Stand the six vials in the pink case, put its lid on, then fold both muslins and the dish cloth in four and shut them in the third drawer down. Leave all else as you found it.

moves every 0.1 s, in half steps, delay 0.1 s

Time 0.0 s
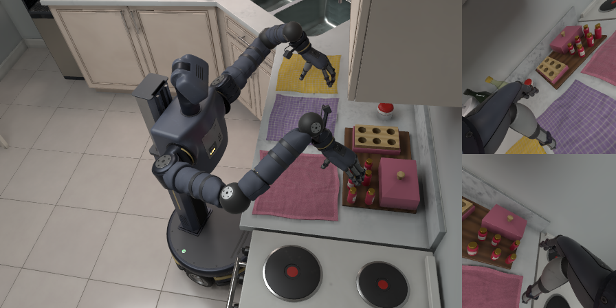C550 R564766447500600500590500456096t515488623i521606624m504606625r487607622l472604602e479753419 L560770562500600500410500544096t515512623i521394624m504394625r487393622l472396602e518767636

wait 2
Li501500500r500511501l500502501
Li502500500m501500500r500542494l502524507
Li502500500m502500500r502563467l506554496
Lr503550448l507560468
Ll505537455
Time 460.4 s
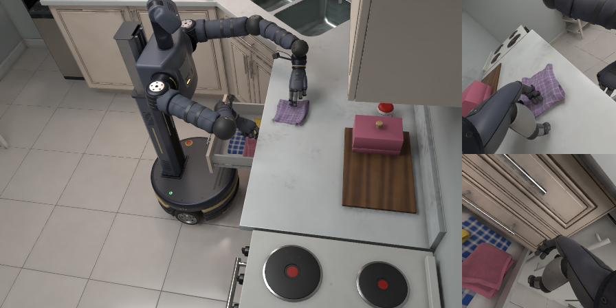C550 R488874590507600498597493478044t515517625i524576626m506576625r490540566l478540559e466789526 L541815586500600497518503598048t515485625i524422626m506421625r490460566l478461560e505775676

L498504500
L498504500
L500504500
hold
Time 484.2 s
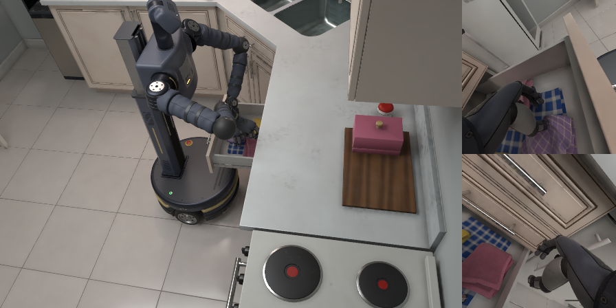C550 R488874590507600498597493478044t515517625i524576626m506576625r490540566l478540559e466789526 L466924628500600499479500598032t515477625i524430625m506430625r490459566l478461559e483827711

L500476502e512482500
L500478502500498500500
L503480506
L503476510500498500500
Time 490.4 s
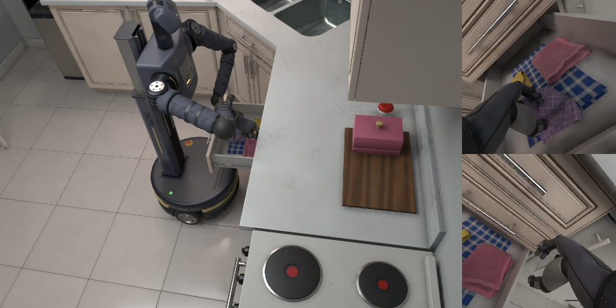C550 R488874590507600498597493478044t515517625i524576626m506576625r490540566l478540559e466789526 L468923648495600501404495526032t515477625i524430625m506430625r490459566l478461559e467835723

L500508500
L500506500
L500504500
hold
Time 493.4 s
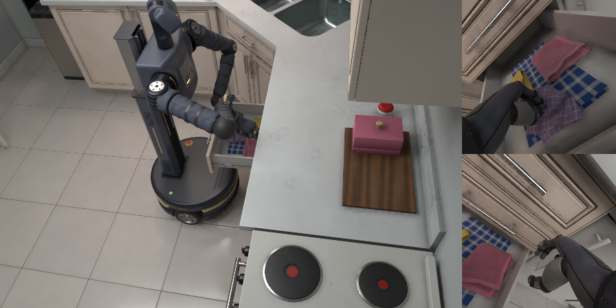C550 R488874590507600498597493478044t515517625i524576626m506576625r490540566l478540559e466789526 L468923648495600502404495526001t516457623i525441625m506441624r490460564l479461558e466836722

L498488500i499492500r500500502l500500501
L498488500
L498488498
L498488498
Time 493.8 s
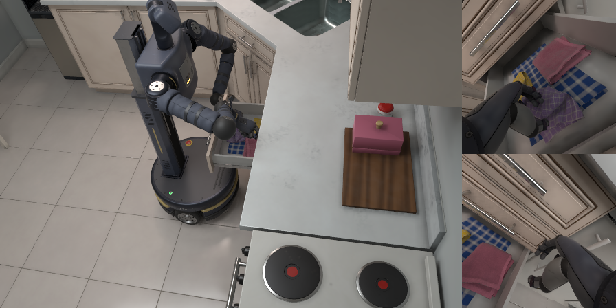C550 R488874590507600498597493478044t515517625i524576626m506576625r490540566l478540559e466789526 L467920648495600502403495526034t515478624i524429626m506428625r490460566l479461560e466835723

L498490500
L496494501
L496496499498500502500
hold
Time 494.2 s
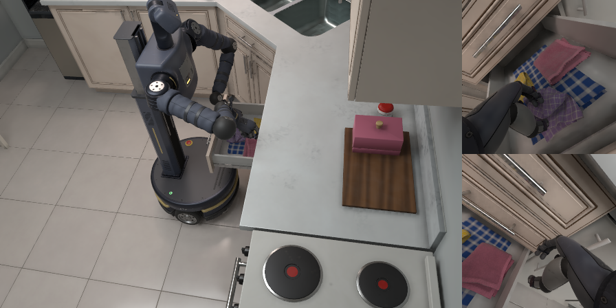C550 R488874590507600498597493478044t515517625i524576626m506576625r490540566l478540559e466789526 L467919648495600502403495526035t515478624i524429626m506428625r490460566l479461560e466835724

L500498500500500500500
hold
L500500500
Le508498497
hold
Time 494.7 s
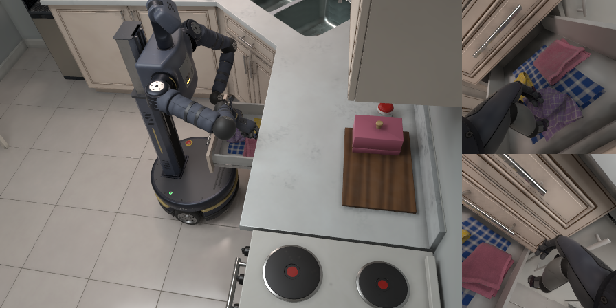C550 R488874590507600498597493478044t515517625i524576626m506576625r490540566l478540559e466789526 L466918648494600501404494526035t515478624i524429626m506428625r490460566l479461560e466835724

hold
Lt500498500i500503500m500502500
L500502500t501493499i499505499m500503499
L500506500500498500500t500499500i500503499m500501500
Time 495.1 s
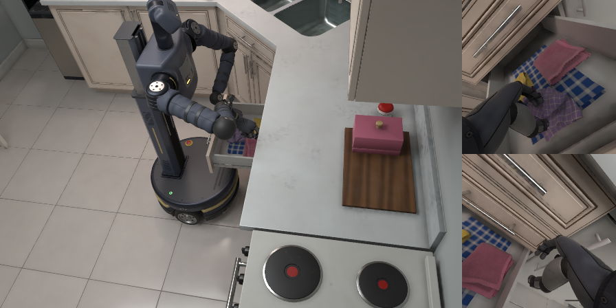C550 R488874590507600498597493478044t515517625i524576626m506576625r490540566l478540559e466789526 L466918648494600501404494526034t515478624i524429626m506429625r490460566l479461560e467834724

L500510498t500493499i499505499m500503499r500500499
L502510498500498498500t501482495i499509498m500509498r500500497l500500498
L502510498500496498500t500500501i500499500m500500501r499500500l501500500
L502512498t500507501i501495501m500498501r500500501l500500501
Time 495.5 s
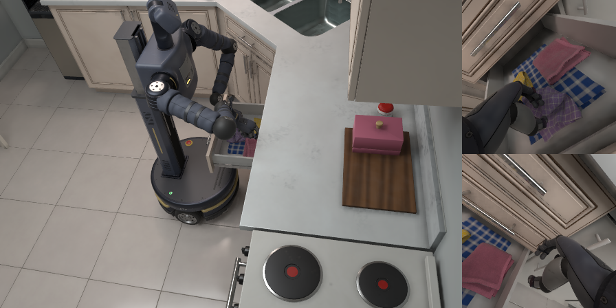C550 R488874590507600498597493478044t515517625i524576626m506576625r490540566l478540559e466789526 L467920648495600501403495525018t515468623i523437624m506434624r490460565l479461559e467835723

L502512500500498500500t499511503r500500502l500500501
L500510500500498498500
L500510498
L500512498
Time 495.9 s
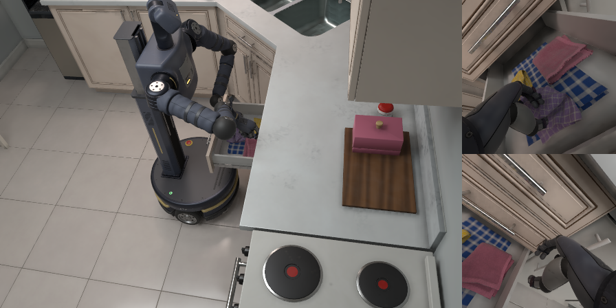C550 R488874590507600498597493478044t515517625i524576626m506576625r490540566l478540559e466789526 L467923647496600501403496522028t515475625i524432625m506432625r490460566l479461560e466837722

L502512500
L502510500
L500510500
L500510500
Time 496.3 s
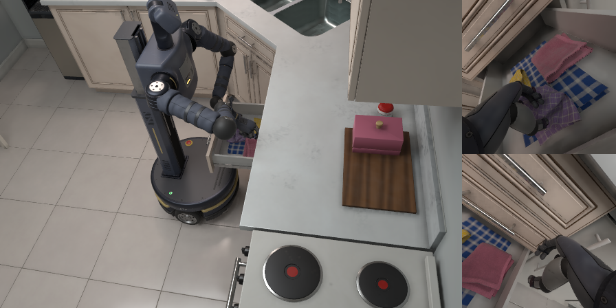C550 R488874590507600498597493478044t515517625i524576626m506576625r490540566l478540559e466789526 L467925647496600501403496522028t515475625i524432625m506432625r490460566l479461560e465838721

L500510500
L500508500
hold
hold
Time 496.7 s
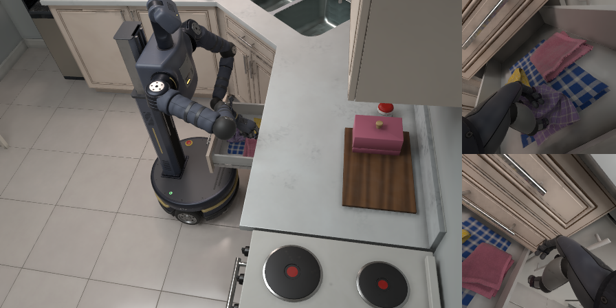C550 R488874590507600498597493478044t515517625i524576626m506576625r490540566l478540559e466789526 L467927647496600501403496522028t515475625i524432625m506432625r490460566l479461560e465839720

hold
L500502500
L500502500500500498500
L500504500499498496500
hold
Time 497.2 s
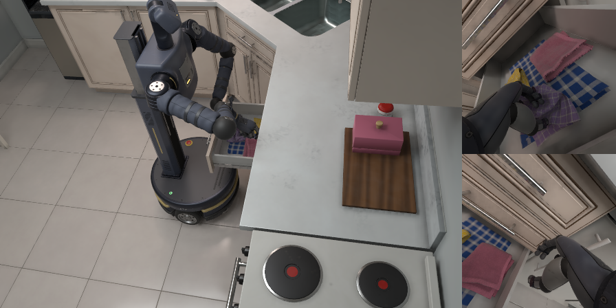C550 R488874590507600498597493478044t515517625i524576626m506576625r490540566l478540559e466789526 L467928647497600501403497522028t515475625i524432625m506432625r490460566l479461560e464839720

L500502500500500500500
L500502500
L500504500
hold
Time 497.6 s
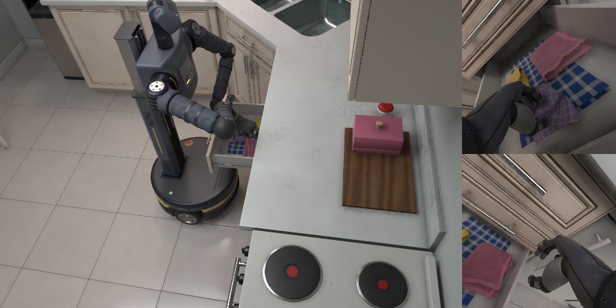C550 R488874590507600498597493478044t515517625i524576626m506576625r490540566l478540559e466789526 L467928647497600501402497522028t515475625i524432625m506432625r490460566l479461560e464839720

L500502498
L500504500m501499501
L500504500
L500504500
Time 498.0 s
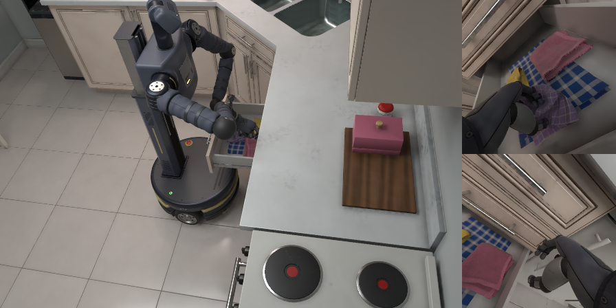C550 R488874590507600498597493478044t515517625i524576626m506576625r490540566l478540559e466789526 L467929647497600501402497522028t515475625i524432625m506432625r490460566l479461560e464840720

L500504500i500499501
L500504500t500500499
L500506500t501499499
L500500500
Li500498500
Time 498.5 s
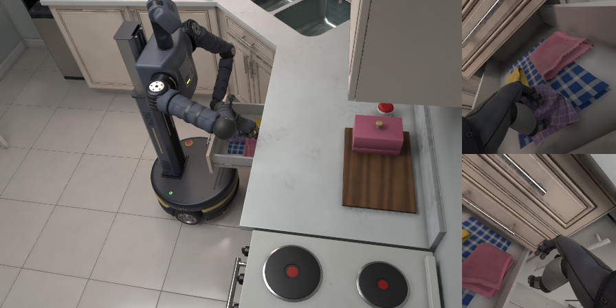C550 R488874590507600498597493478044t515517625i524576626m506576625r490540566l478540559e466789526 L467929647498600501402498522028t515475624i524433626m507431625r490460566l479461560e464840719

Lm499500500
hold
hold
hold
L504500499501500510500t500497501i500504500m500505500
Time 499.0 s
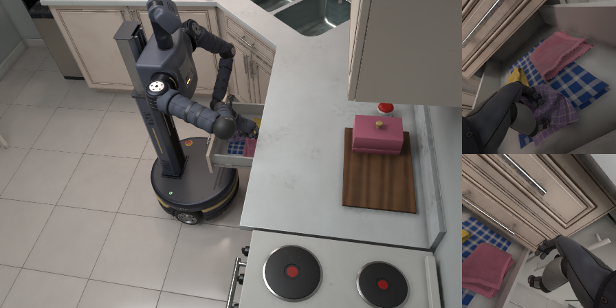C550 R488874590507600498597493478044t515517625i524576626m506576625r490540566l478540559e466789526 L467929647497600501402497522028t515474624i523432625m506431625r490460566l479461560e464840720

L508500499505500518500i500505500
L508500499504500516500t500496500i500505500m500505500
L508500499501500510500t500495500i500505500m500505500
L506502499501500506500t500495500i500505500m500505500
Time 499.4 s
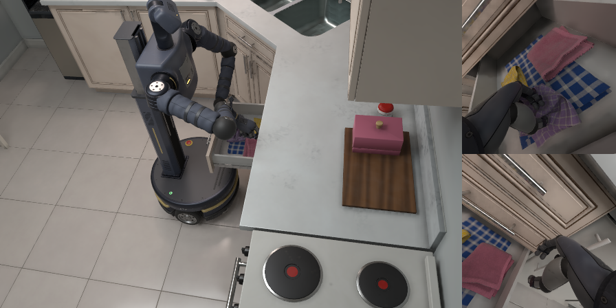C550 R488874590507600498597493478044t515517625i524576626m506576625r490540566l478540559e466789526 L468929647488599503403488522019t515471625i523437625m506437625r490460566l479461560e466838720

L506502499t500495500i500505500m500505500
L506502499t500495500i500505500m500505500
L506502499t500495500i500505500m500505500
L506500499t500494500i500505500m500505500
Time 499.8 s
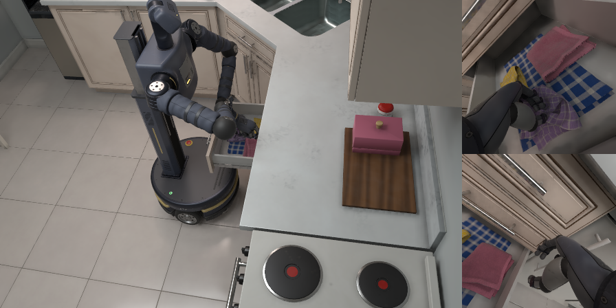C550 R488874590507600498597493478044t515517625i524576626m506576625r490540566l478540559e466789526 L470929647486599503403486522007t515466625i523443625m506443626r490460566l479461560e467837720

L506500499t500493500i500505500m500505500
L504500499500500498500t500492499i500506500m500506500
Lt500491499i500506499m500506499
Lt500493499i500503499m500502499
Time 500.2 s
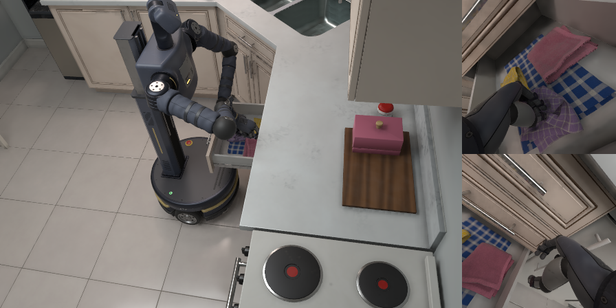C550 R488874590507600498597493478044t515517625i524576626m506576625r490540566l478540559e466789526 L471929646487599503403487522000t515463626i524448626m506448626r490460566l479461560e467837719

Lt502476491i497510496m499510494r500500498l500500499
Lt505460479i494518492m498518489r500500497l501500497
Lt508450467i492524487m498525483r500500497
Lr500500497l501499497
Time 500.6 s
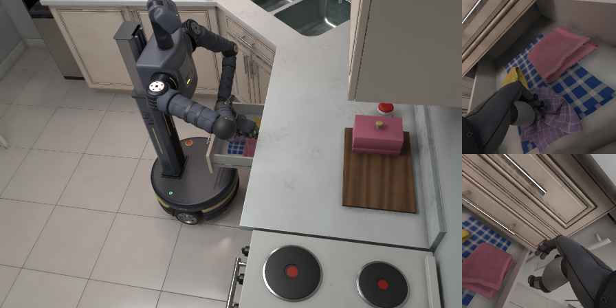C550 R488874590507600498597493478044t515517625i524576626m506576625r490540566l478540559e466789526 L471929646487599503403487522000t515460625i524450626m506448626r490460564l479461558e467837719

Lr500500497
Lt507452468r500500497l500500498
Lr500500497l500500498
Ll500500498
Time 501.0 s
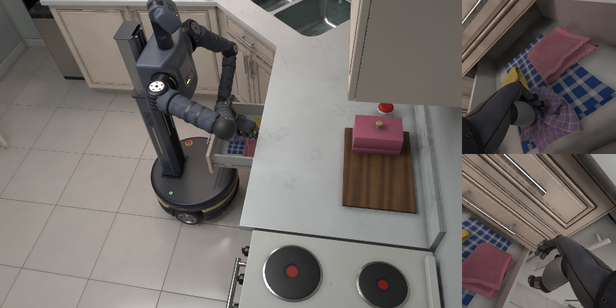C550 R488874590507600498597493478044t515517625i524576626m506576625r490540566l478540559e466789526 L471929646487599503403487522000t515459625i524450626m506448626r490460560l479460555e467837719

Lr500499497l500499498
Ll500499498
L500498500500502500500l500499498
L500494500r499499499
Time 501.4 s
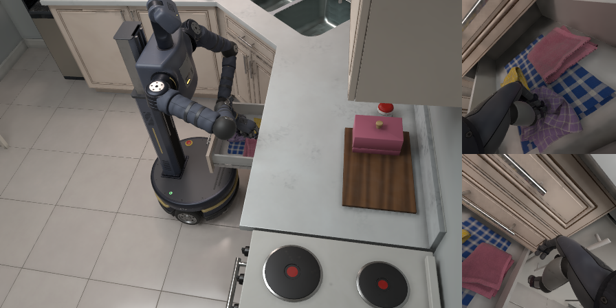C550 R488874590507600498597493478044t515517625i524576626m506576625r490540566l478540559e466789526 L471929646487599503403487522000t515459625i524450626m506448626r490459557l479459552e467837719

L500490498500504500500l500499499
L500486498500506498500r499499499
L500484498500508498500r500499499
L500484498500510498500r500499499
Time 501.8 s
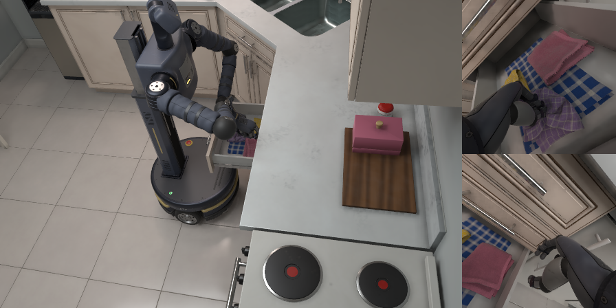C550 R488874590507600498597493478044t515517625i524576626m506576625r490540566l478540559e466789526 L471926646488599503404488525000t516459625i524450626m506448626r490458556l478458551e468836720

L502486498497512496500e511486506
L502486498497514496500
L502486498500512498500
L502488498500510498500
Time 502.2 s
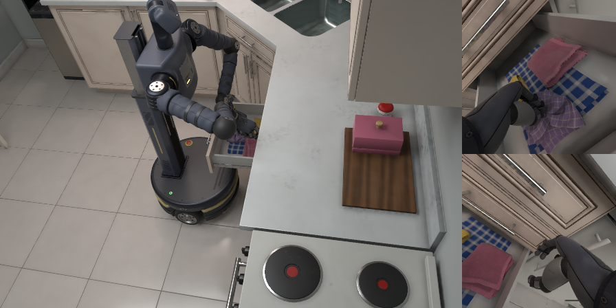C550 R488874590507600498597493478044t515517625i524576626m506576625r490540566l478540559e466789526 L471923646490599503407490534000t515459625i524450626m506448626r490457556l478458551e470834722

L504492499500508498500
L502494500
L500498498500502500500
hold
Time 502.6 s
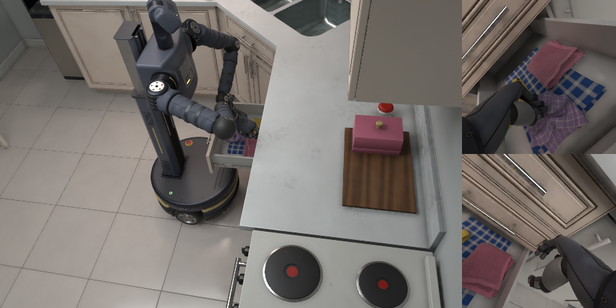C550 R488874590507600498597493478044t515517625i524576626m506576625r490540566l478540559e466789526 L471921645491600504408491538000t515459625i524450626m506448626r490457556l478458551e471832723

L500500500
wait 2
L502498498498506498500
L503496495498512498500
L505494495500520498500
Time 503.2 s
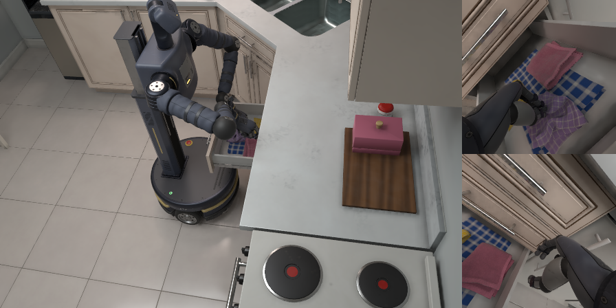C550 R488874590507600498597493478044t515517625i524576626m506576625r490540566l478540559e466789526 L472921645492600503409492542000t515459625i524450625m506448626r490457556l478458551e471832723

L507494493500526498500
L511494490498526498500
L511494490498526498500
L509494491498528498500e522480499
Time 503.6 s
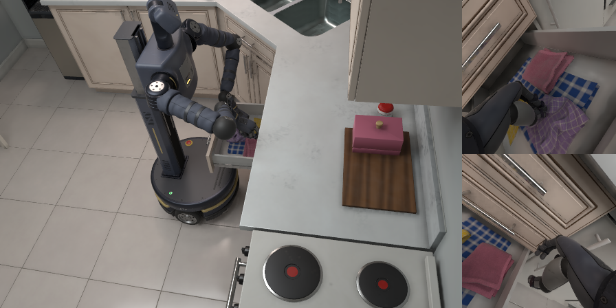C550 R488874590507600498597493478044t515517625i524576626m506576625r490540566l478540559e466789526 L474920643494600503418493557000t515459625i524451625m506448626r490457556l478458551e473829724

L507494491498528498500
L509494491498528498500
L509496491498526498500
L508498489498526498500
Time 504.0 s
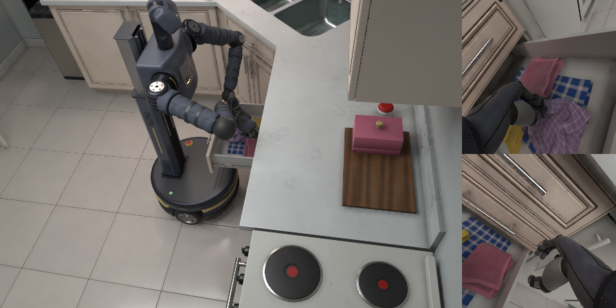C550 R488874590507600498597493478044t515517625i524576626m506576625r490540566l478540559e466789526 L476919641497600503432495573000t515459625i524451625m506448626r490457556l478458551e477825724

L508498487498528498500
L508498487498528498500
L508498489498528498500
L506500489498526498500e522480485
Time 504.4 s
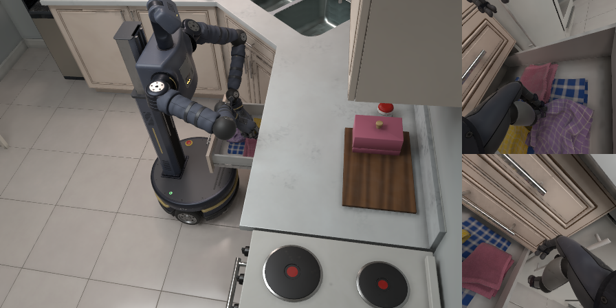C550 R488874590507600498597493478044t515517625i524576626m506576625r490540566l478540559e466789526 L477918639499600502448497586000t515459625i524451625m506448626r490457556l478458551e481822722

L506502489498526498500
L508502487498528498500
L506502487498528500500
L504504487498526500500
